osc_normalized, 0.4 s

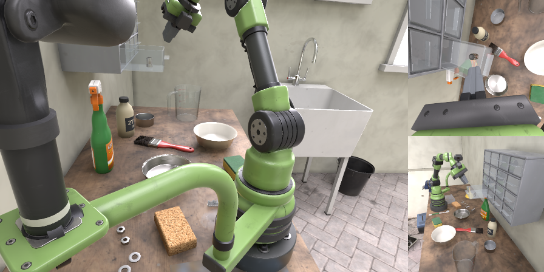R 422 -130 389, 59 11 -80, -34 -87 -37, 0. Camera -161 422 466, 55 -71 -44, -77 -63 7

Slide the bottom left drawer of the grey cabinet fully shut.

[-0.092, -0.177, -0.252, 0.496, -0.263, 0.340, 1.00]
